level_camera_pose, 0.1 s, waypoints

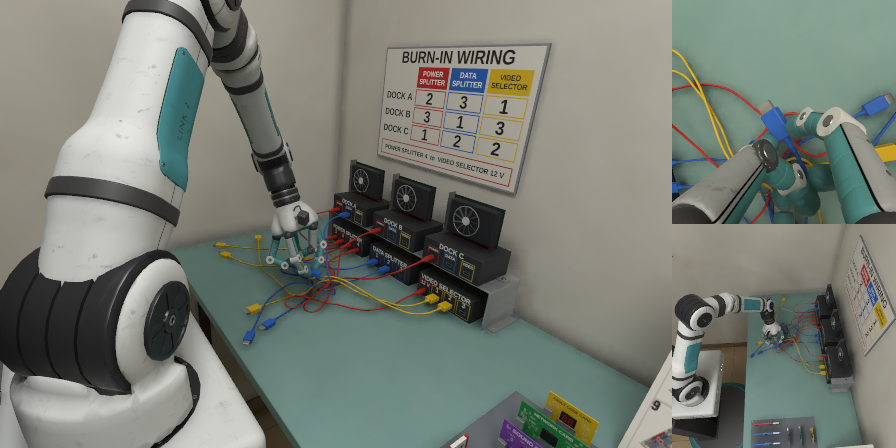R -34 395 740, 36 90 -23, -76 43 49, 39, tips 0 28 99, 13 -2 144, 16 22 108, -16 22 108, -14 -1 144. Base. Camera 1305, 2 36 93, 100 -6 0
R491599435536590477424543549039t500500500i500500500m500500500r500500500l500500500 B500500500

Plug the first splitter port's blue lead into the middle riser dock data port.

R507596433545589495411545510038t500499500i482503489l518502489 B500500499
